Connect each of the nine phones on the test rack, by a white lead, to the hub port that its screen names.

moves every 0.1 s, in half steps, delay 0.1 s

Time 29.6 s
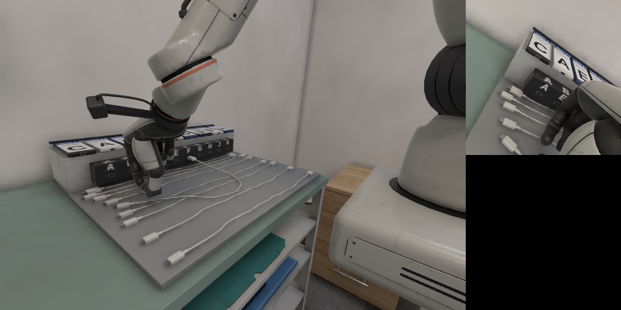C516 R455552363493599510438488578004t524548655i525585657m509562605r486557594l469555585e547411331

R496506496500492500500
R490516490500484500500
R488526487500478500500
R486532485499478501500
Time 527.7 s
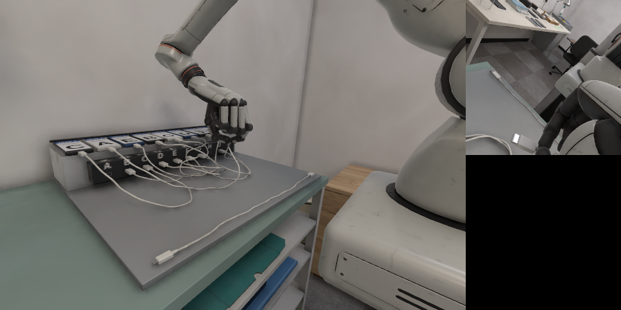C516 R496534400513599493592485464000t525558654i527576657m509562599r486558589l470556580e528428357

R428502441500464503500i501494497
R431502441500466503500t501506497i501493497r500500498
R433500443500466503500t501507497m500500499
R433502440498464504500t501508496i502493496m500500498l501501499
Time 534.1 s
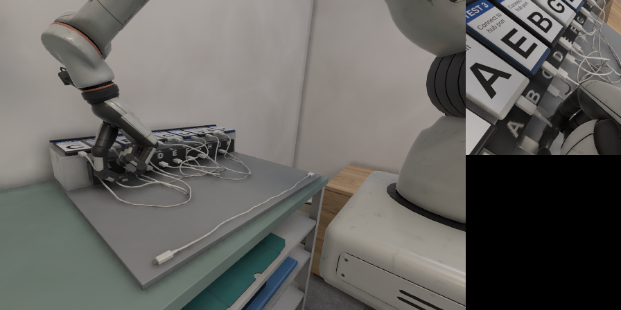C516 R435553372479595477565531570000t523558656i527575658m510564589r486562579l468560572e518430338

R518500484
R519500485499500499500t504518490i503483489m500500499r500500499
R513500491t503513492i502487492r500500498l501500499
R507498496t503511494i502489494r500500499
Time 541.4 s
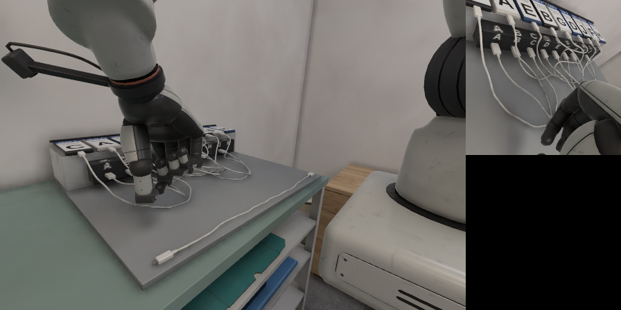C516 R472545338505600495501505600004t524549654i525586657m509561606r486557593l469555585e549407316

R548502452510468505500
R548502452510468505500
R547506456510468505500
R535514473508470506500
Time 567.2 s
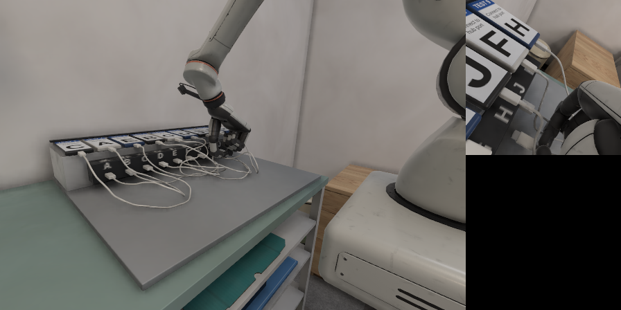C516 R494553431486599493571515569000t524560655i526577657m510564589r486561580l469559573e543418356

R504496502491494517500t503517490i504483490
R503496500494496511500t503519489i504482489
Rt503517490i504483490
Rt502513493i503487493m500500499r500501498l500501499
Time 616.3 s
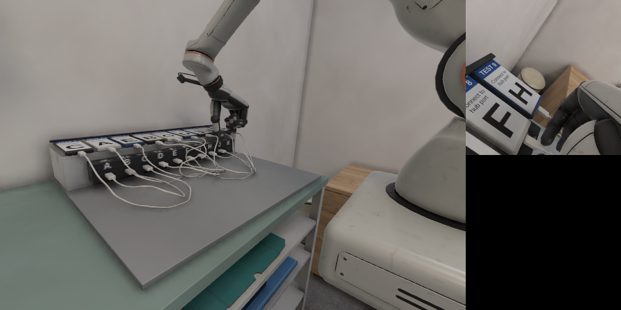C516 R497538456505600503566495575002t524549655i525584657m509561605r486557594l469555585e539424363

Rt500504500i500495500
Ri500495500
Rt500504499i501494499
Rt500504499i500500499
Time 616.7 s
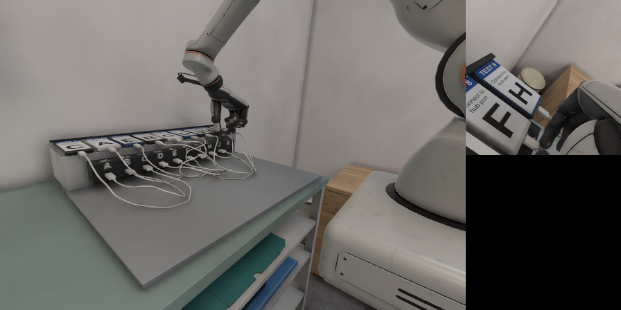C516 R497538456505600503566495575000t524555655i526578658m509561605r486557594l469555585e539423363

Rt500500499i500498499
Rt501507496i502492496m500500498r500500498l501501498
Rt502513493i503484492m500499495r500500496l501501496
Rt503517490i504482489r500500496
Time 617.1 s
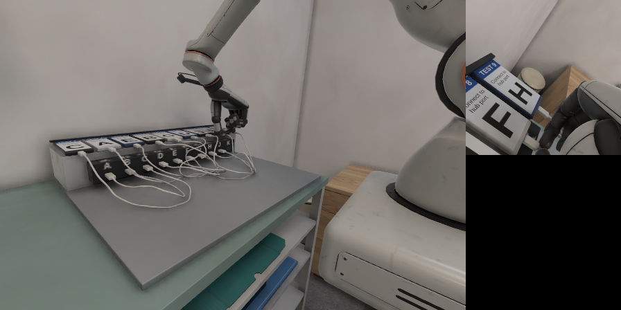C516 R497538456505600503566495575000t524557654i527577657m509561604r486557593l470556584e539423363

Rt502514493i503486492m500500495r500500496l501501496
Rt501511495i502489494m500500495r500500496l501501497
Rt501507496i501492495r500501496l500501497
Rt499504498i497494497m500501497r500501497l500501497
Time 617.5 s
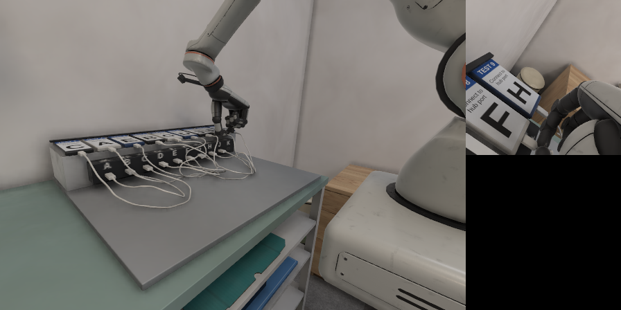C516 R497538456504600503567495574000t525558654i529576657m509561598r486557588l470557579e539423363

Rt501502499i500496498m500501500l500500499
Rm500501502r500500501l501499501
R501500499
Rm500500503r500500502l501499503
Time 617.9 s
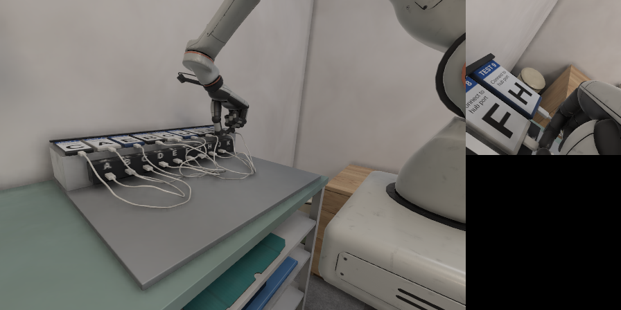C516 R497538456504600503566495575000t524557655i526576657m509562597r486558587l470557578e539423363

Rr500500502
hold
hold
R499498501
R497498503
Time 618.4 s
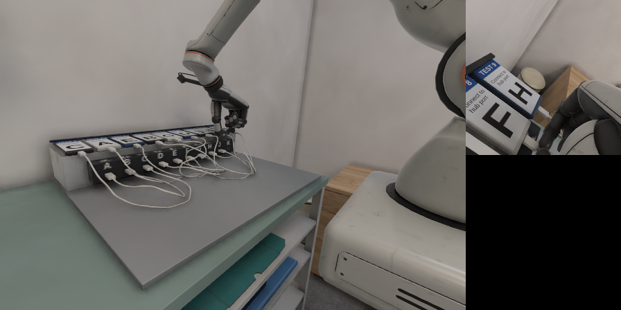C516 R497538456505600503566495575000t524557655i526576657m509562599r486558589l470556580e539424363

R494500503
R493498504
R491498505
R491498505
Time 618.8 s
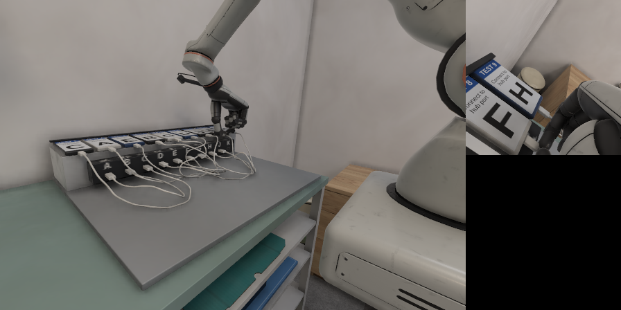C516 R497539456505600503567495574000t524557655i526576657m509562599r486558589l470556580e539424363

R490498507
hold
R490498507
hold
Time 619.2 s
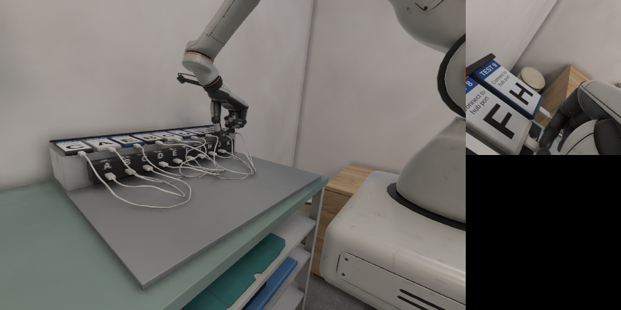C516 R497539456504600503567495574000t524557655i526576657m509562599r486558589l470556580e539424363

hold
R494496503
R497496500
Rt501500499i500498499m500500502r500500501l500500501
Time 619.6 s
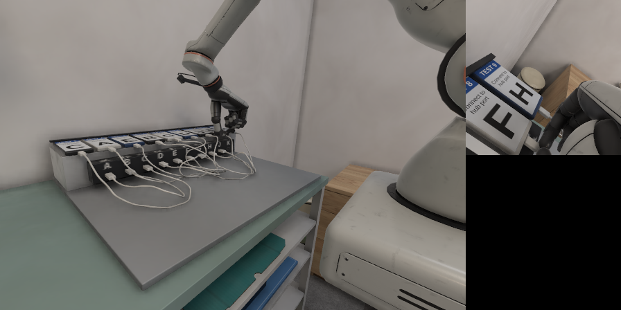C516 R497538456504600503567495574000t524557654i526576657m509562599r486558589l470556580e539424363

Rt501495500i500504500m500500503r500500503l500500502
Rt500492501i499508500l500500503
Rt500492501m499500503r500500503
Ri499506499m499500503r500499502l500500502
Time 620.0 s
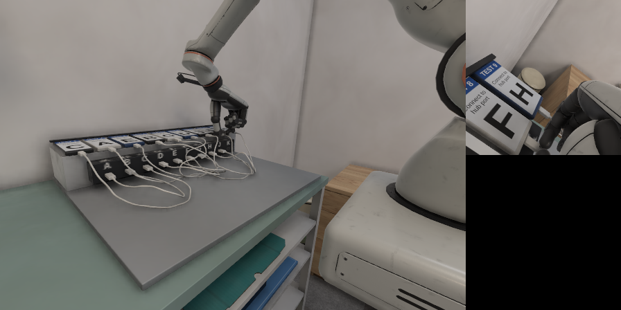C516 R496538456504600503566495575000t524552655i526582657m509562602r486558592l470556583e539424363

Ri499502500
hold
Ri500499500
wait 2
R503496497
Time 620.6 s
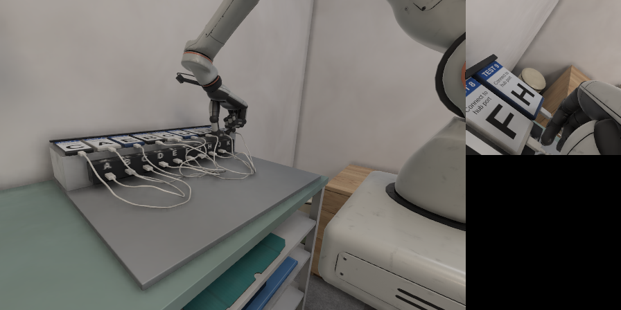C516 R496538456505600503566495575004t524548655i525585657m509562605r486557593l469556584e539424363

R503492497
R504484496
R507478493
R515470489
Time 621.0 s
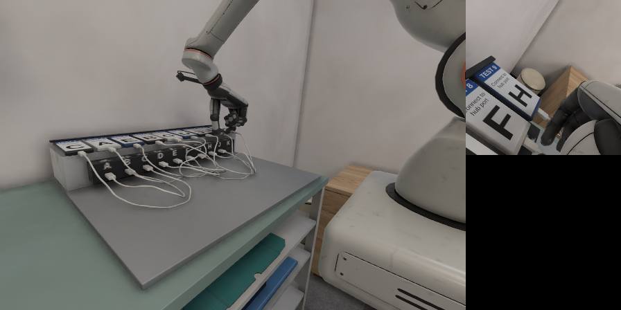C516 R497536455505600503566494575004t524548655i525585657m509562605r486557593l469556584e540422362

R520470484t500497500i500503500
R526478481500498500500t500492500i500508500
R535492473500496500500t499486500i499513500
R556498461499492501500t498483505i497516505
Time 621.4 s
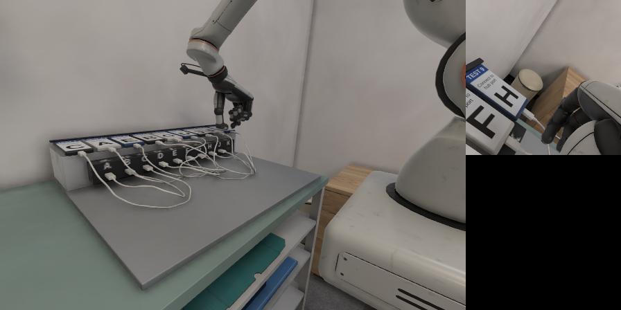C516 R501531452504600504565494575011t524544655i525590657m509562605r486557593l469556584e543419359

R577496447499486501500t496486509i497511508
R591492453499484501500i498507507
R596488468497484500500i498504506
R599480498496484501500t499499502i499503503
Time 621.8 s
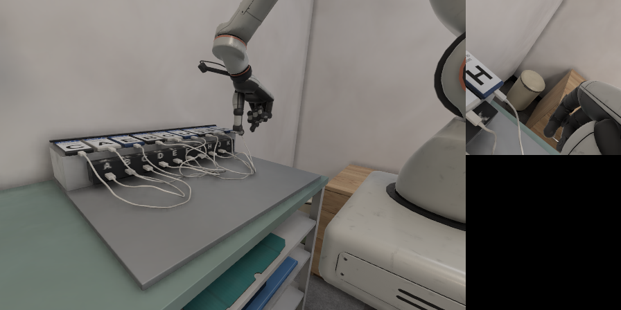C516 R520530442503600503556496583035t520527664i522605665m508562605r486557593l469556584e559407346

R600470522496484501500
R598458534497486500500
R592452537497486500500t501499501
R579460538499486499500
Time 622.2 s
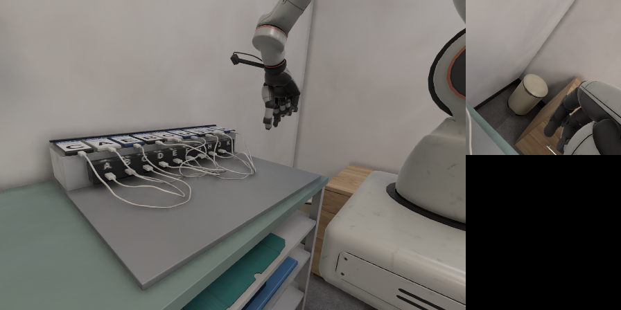C516 R541522448501600500545499589036t520527665i521607667m508562605r486557593l469556584e572403339

R564476536500486500500
R539496530500490500500
R518508519501494499500
R504508510
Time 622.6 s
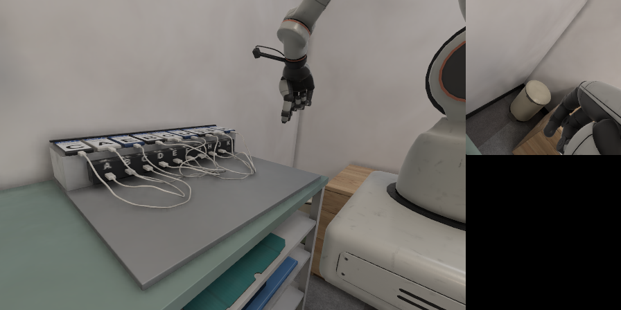C516 R551521454501600499537500593037t521526666i521607667m508562605r486557593l469556584e575403339

hold
R500498500500500500500
hold
hold
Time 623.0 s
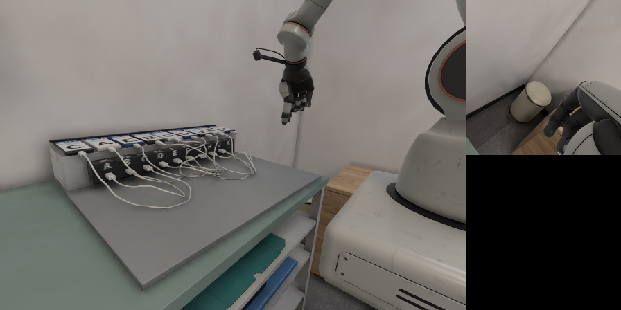C516 R551521455501600500537500593037t521526666i521607667m508562605r486557593l469556584e574403340

hold
hold
R500500497
R499500496
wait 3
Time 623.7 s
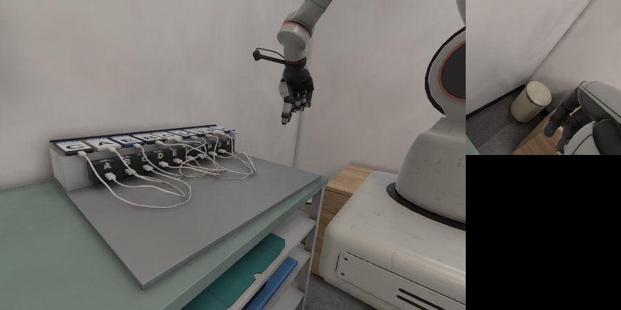C516 R551521455501600500537500593037t521526666i521607667m508562605r486557593l469556584e574403340

hold
hold
hold
hold
